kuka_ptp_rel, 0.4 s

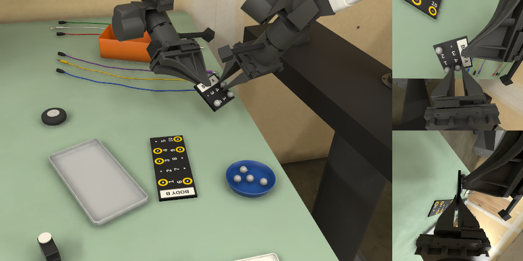R joints 12 48 68 61 32 -7, 448 -73 96, -15 84 -52, -27 47 84, 5. L joints 48 21 103 22 84 -111, 412 -57 97, 28 -48 -83, 25 -80 54, 17. Camera 776 644 563, -32 -73 -60, -93 38 3

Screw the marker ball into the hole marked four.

R: PTP_REL {A1 0.03, A2 0.00, A3 0.00, A4 0.00, A5 -0.06, A6 0.04}
R: GRIP(0.0)
L: PTP_REL {A1 0.13, A2 2.36, A3 -8.45, A4 5.99, A5 -0.29, A6 36.08}
L: GRIP(27.7)
